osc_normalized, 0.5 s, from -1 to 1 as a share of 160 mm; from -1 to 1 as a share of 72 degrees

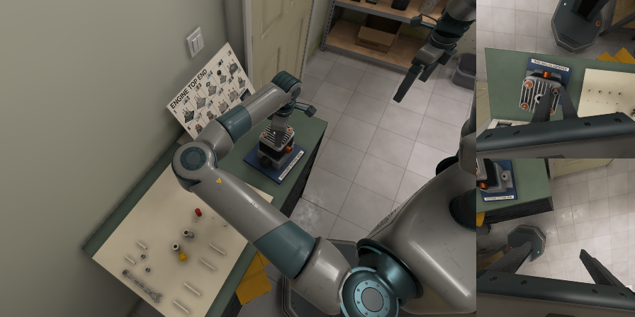R 354 -401 327, 0 0 -100, 0 -100 0, 128. L 542 -5 191, 0 0 -100, -57 82 0, 21. Base. Camera 168 412 988, 44 -27 -86, -62 -78 -6

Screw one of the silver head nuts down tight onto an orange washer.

[0.000, 0.000, 0.000, 0.000, 0.000, 0.000, -1.00, 0.001, 0.000, 0.000, 0.001, 0.004, 0.799, 0.67, 0.000, 0.000, 0.000]
